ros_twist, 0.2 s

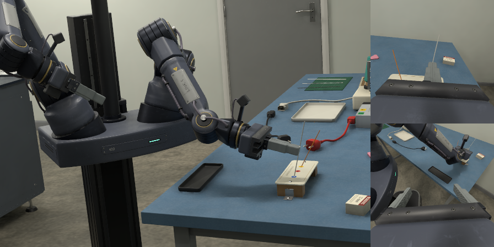R 429 -189 1099, 6 80 -59, 100 -3 6, 110. L 730 193 953, 73 65 -23, 66 -75 0, 0. Camera 1897 -607 1373, -89 40 -23, 43 90 -9

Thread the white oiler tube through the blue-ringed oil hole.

right_twist: {linear: {x: 0.000, y: 0.000, z: 0.000}, angular: {x: 0.00, y: 0.00, z: 0.00}}
right_gripper: {position: 0.110}
left_twist: {linear: {x: -0.006, y: 0.005, z: -0.046}, angular: {x: -0.11, y: 0.16, z: 0.00}}
left_gripper: {position: 0.001}
